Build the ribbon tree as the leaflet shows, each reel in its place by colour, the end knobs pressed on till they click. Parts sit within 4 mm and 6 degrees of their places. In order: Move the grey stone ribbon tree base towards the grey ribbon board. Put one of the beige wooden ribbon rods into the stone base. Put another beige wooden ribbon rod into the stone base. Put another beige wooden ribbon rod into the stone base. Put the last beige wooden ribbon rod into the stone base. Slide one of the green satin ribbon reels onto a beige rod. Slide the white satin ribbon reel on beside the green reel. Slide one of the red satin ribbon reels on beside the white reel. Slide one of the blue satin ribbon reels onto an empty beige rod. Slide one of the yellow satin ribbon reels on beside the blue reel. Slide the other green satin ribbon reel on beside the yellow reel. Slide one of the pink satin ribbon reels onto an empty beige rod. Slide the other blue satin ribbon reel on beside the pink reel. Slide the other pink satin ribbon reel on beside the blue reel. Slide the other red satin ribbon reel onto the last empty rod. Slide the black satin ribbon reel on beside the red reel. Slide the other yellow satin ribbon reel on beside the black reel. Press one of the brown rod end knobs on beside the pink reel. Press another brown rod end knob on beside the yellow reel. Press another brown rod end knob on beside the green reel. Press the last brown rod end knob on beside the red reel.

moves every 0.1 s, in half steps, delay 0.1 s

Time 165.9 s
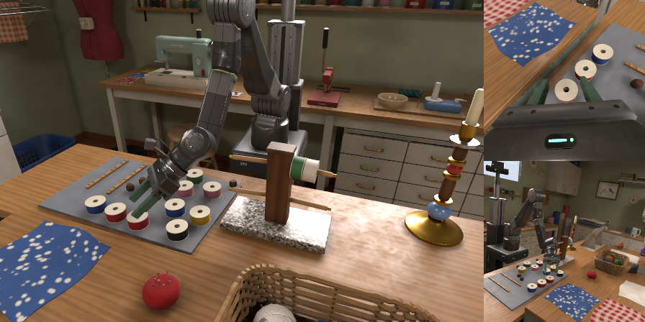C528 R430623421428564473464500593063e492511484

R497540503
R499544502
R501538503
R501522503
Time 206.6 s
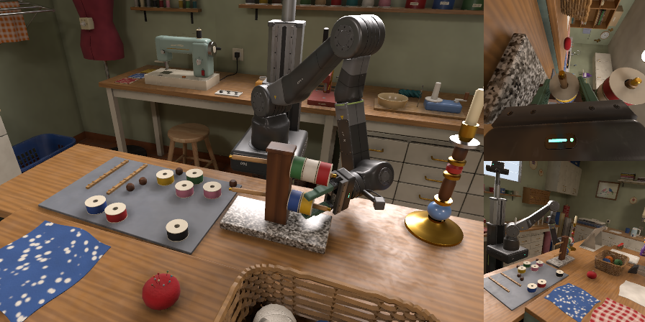C528 R537617414413510452498402482052e571528473

hold
hold
hold
R504496515
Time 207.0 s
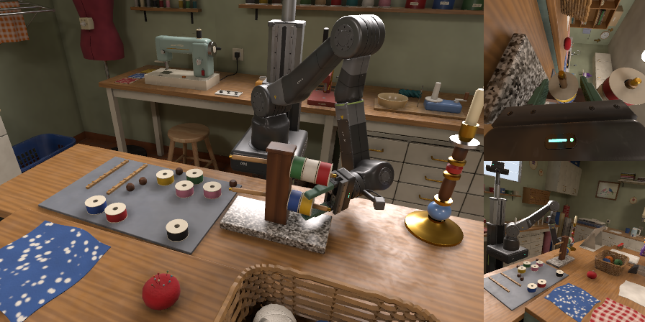C528 R537617414413510452498402482062e571528473

R509492530
R514490543
R513490550498500499500
R498490549496502498500
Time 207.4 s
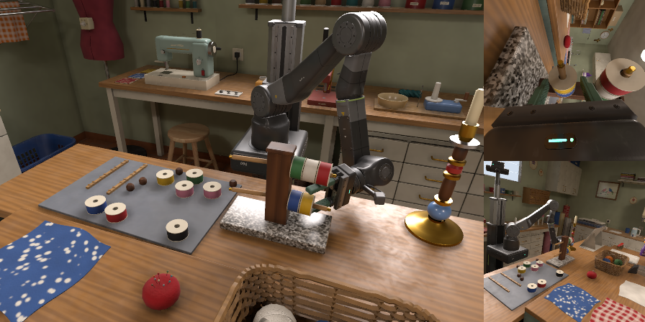C528 R539616419413510452498402482062e573526476

R477488547493506497500
R458488551482514492500
R445488559470524489500
R440490561463530486500
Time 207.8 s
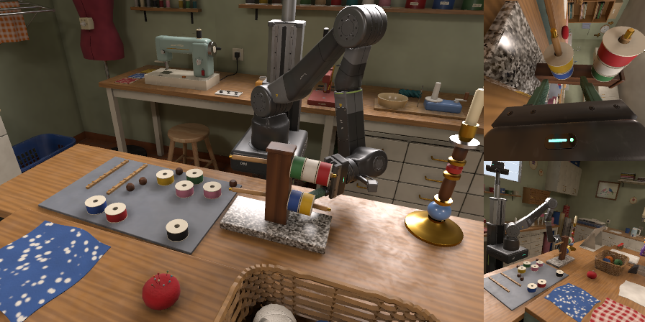C528 R536614430411510455494401490062e574522480

R438492560459534484500
R436494559457534483500
R435496557456534485500
R434500554456536485500
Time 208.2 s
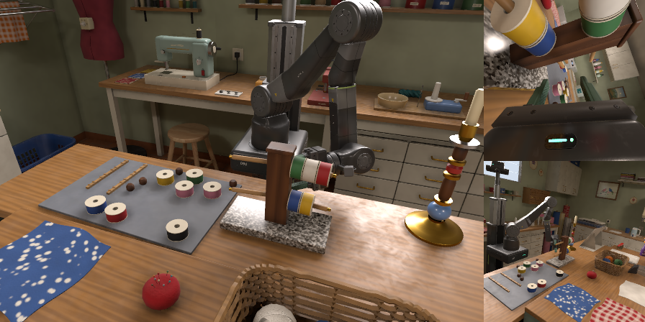C528 R524612441405509471485403517062e570519480

R434502554457536483500
R435504552457534483500
R434506550457534483500
R433508547457534483500
